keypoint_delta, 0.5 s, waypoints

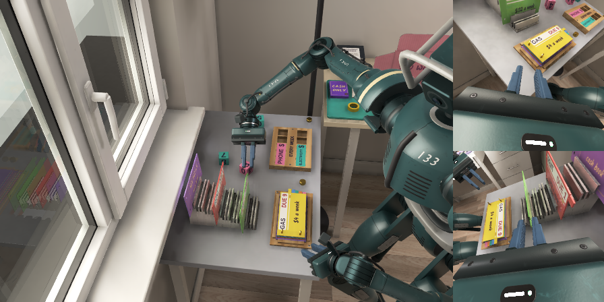R 19 1050 1075, -8 53 -84, -98 10 15, 15. L 186 1091 755, -43 57 70, 85 0 52, 25. Base. Camera 1161, -3 68 74, 100 5 0

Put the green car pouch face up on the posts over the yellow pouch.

R497525459497501501497500501 B500500500
